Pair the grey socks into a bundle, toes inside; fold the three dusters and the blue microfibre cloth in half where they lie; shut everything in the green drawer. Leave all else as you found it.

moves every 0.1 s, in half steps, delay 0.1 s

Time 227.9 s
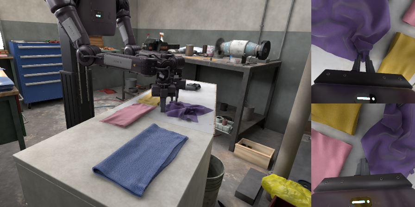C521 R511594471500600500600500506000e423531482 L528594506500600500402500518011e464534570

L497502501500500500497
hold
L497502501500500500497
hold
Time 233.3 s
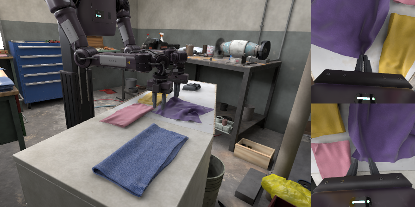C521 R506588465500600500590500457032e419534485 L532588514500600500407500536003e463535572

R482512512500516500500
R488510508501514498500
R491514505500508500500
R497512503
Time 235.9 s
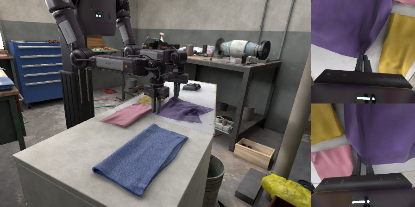C521 R503594467500600500585499447011e414536485 L532588514500600500407500536003e463535572

R497504503500500500497
hold
R495504502500500500497
hold
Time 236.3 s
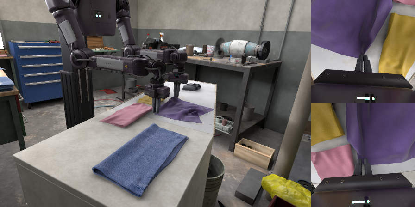C521 R503594467500600500584499446002e414536485 L532588514500600500407500536003e463535572

hold
hold
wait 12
R499474497495490496497 L498480499497504492504
R502442494491480490500 L497460497492506486500
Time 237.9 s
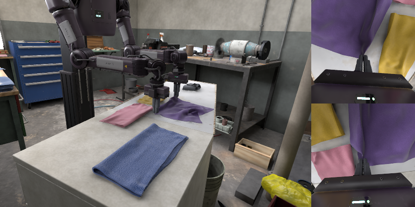C521 R503594467501600499585499447002e414536485 L532587514501600500407501536003e463535572

R505428493491478486500 L494452498493506484500
R504430495491478486504 L494452498493506484500
R504432495491478486500 L496452499493506484500
R501434496491480486500 L498450499493506484500
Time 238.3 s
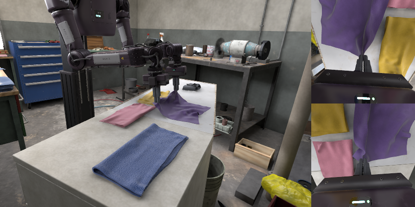C521 R504579466512599493592486463001e411537486 L531577513513599494410514540003e459537576

R499436497490484487500 L498450499492504486500
R496436499487486489500 L498448499492502486500
R496438499487488489500 L496448500493502484500
R496440499487488489500 L496448500493502484500
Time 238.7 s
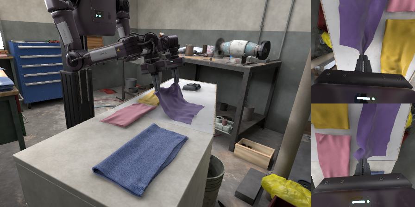C521 R504565465523596486594475476002e408538486 L531566513523596488413526541003e457538579

R496440499488488487500 L496448500493502484500
R496442499488488487500 L496446500493502484500
R496442499489488489500 L495444502492502486500
R496442499489488489500 L494444504492502486500
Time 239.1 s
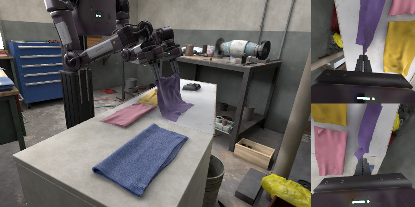C521 R503552465533592480592464488002e406538486 L530554513534592482417539541003e456539583

R496444500487488489500 L492442503493502484500
R494446500487488489500 L492442503493502484500
R494446500488488487500 L493442502493502484500
R493448502488488487500 L492440503493502484500
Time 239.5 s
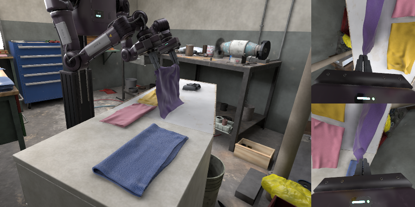C521 R503539464543587475590456500002e406538486 L529541513544587476423550540003e456539586

R493450502487488489500 L492438503492502486500
R493452502489490489500 L492442503494500487500
R494470500494494493500 L495464502497500490500
hold
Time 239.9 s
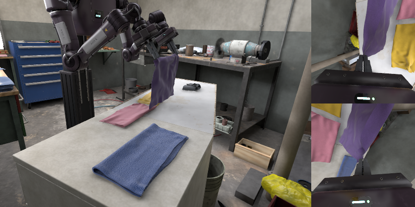C521 R501529465552580472585449511002e405539486 L528529514552580472429559538003e458539588

hold
hold
hold
hold
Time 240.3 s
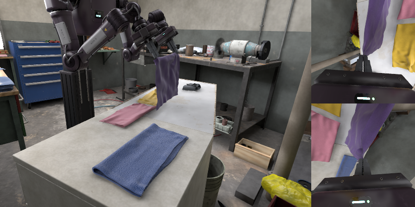C521 R501529464552580472585449512002e405539486 L528529514553580472429560538003e459539588

hold
hold
hold
hold
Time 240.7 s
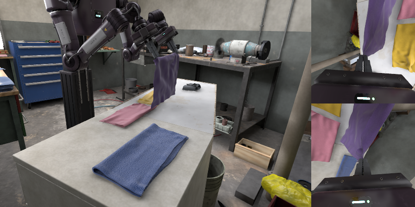C521 R501529464552580472585449512002e405539486 L528529514553580472429560538003e459539588

hold
hold
hold
hold
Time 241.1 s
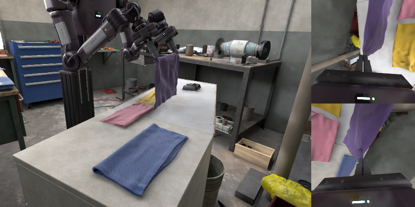C521 R501529464552580472585449512002e405539486 L528529514553580472429560538003e459539588

hold
hold
hold
hold
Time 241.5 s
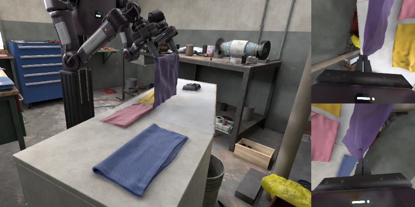C521 R501529464552580472585449512002e405539486 L528529514553580472429560538003e459539588

hold
hold
hold
hold
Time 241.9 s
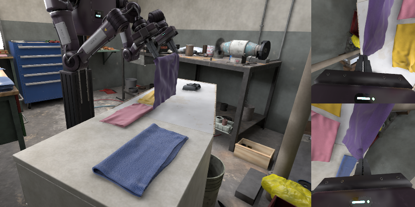C521 R501529464552580472585449512002e405539486 L528529514553580472429560538003e459539588

hold
hold
hold
hold
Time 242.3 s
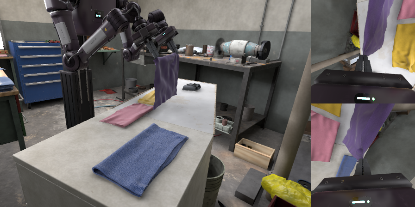C521 R501529464552580472585449512002e405539486 L528529514553580472429560538003e459539588

hold
hold
hold
hold
hold
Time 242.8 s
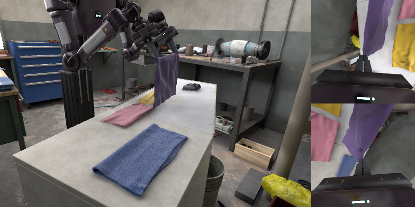C521 R501529464552580472585449512002e405539486 L528529514553580472429560538003e459539588

hold
hold
hold
R499508502 L497506501501500503500
R499516502501500503500 L498516499
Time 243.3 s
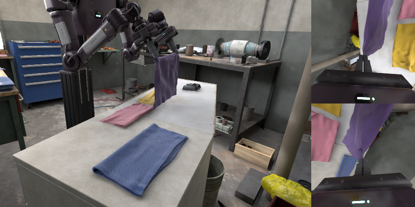C521 R501529464552580472585449512002e405539486 L528529514553580472429560538003e459539588

R498518499502500505500 L500520500502500505500
R500516500502500505500 L500518500
R503514497 L503514499501500503500
R507512494502500501500 L508512497
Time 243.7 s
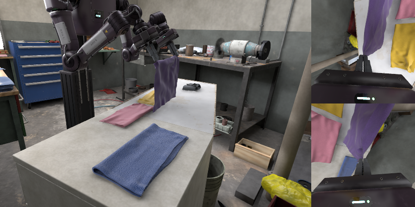C521 R502533464550582473587451511002e405539486 L528533514550582473427557539003e458539588

R512510492 L514510492
R519508490 L519508490500500500500
R523510490499500502500 L522508487
R526510489 L525508486499500502500
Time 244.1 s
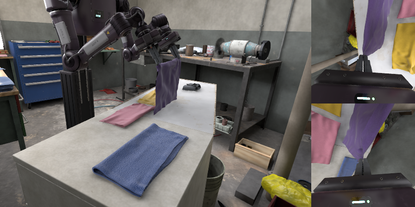C521 R505535462549583474587452510002e406538484 L531535512549583474427556539003e460538587

R525510486 L526510489
R525512486502498501500 L524514488502500501500
R524520488503498503500 L525520486503500503500
R525524486502500505500 L527524487502500505500
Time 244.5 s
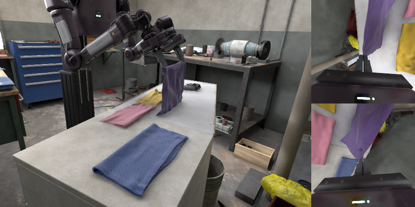C521 R512539459548584475588453510002e411536480 L538539508548584475426554540003e464537583

R525530486502500505500 L525528486502500505500
R525532486504500506500 L525530486504500506500
R524530488504500506500 L524530488504500506500
R521526489502500505500 L523528490502500505500
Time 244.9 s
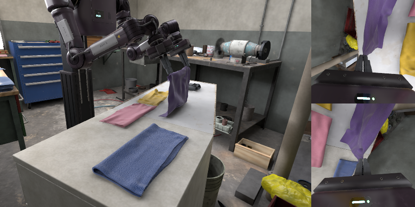C521 R518546456544587477590457509002e415534476 L544546505544587477423549541003e468535580

R521526489502500505500 L521526491500500504500
R520526488502500505500 L519526490502500505500
R521526491502500505500 L520526488502500505500
R521528491502500505500 L520528488502500505500
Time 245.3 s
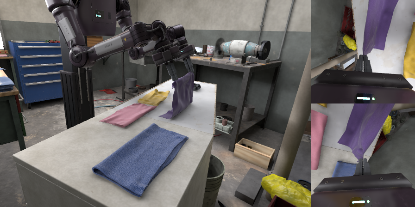C521 R522551453540589478592461508002e418532474 L549551503540589479422546542003e470533577

R520528488 L521528489503500503500
R520528486501500503500 L521528489501500503500
R521528489503500503500 L521528491501500503500
R521528489503500503500 L521528489500500504500
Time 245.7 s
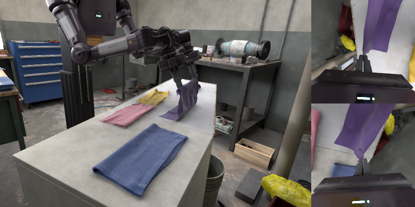C521 R527558450537591480593464507002e422529470 L554558500537591480420542543003e474531575

R521528489501500503500 L521530489500500504500
R519528490501500503500 L521528491501500503500
R511516494 L510516495502500501500
hold
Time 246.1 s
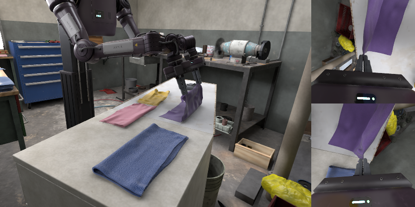C521 R533566447534592481594467507002e427525467 L560566497535592482419539543003e479527572

L497496501
hold
L497498501
hold
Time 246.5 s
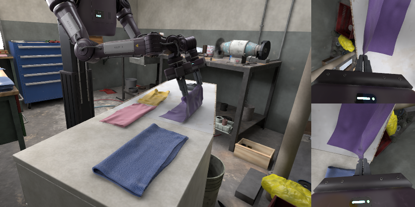C521 R533566447535592481594466507002e427525467 L560566497535592482419539543003e479527572

hold
hold
hold
R486508509502500505500 L487508506502500505500
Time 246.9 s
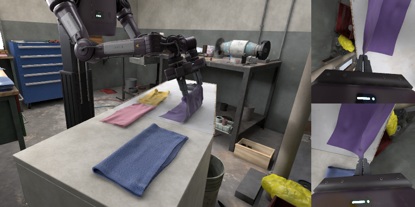C521 R533566447534592481594466507002e427525467 L560566497535592482419539543003e479527572

R475518514506500511500 L479518511506500511500
R470522516506500513500 L475522514508500514500
R471520514506500513500 L477524515506500513500
R473520513506500513500 L475524514506500513500
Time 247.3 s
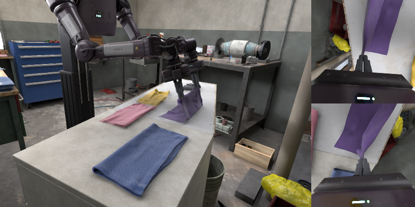C521 R528570450527595485596473506002e426526470 L556570499527595485416531545003e478528571

R473520515508500514500 L478522513506500511500
R473520513506500511500 L478522513506500511500
R475520514505498510500 L478522513506500511500
R475520514506500511500 L479522511506500511500
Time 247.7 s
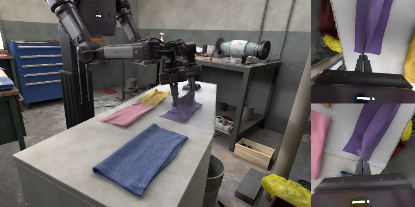C521 R523575453518598490598483505002e427528474 L551576502518598491413520546003e476528569

R474520511506500511500 L480524512506500511500
R476522512505500510500 L483524511505500510500
R478522513505500510500 L483524511505500510500
R479524511506500511500 L484526509506500511500
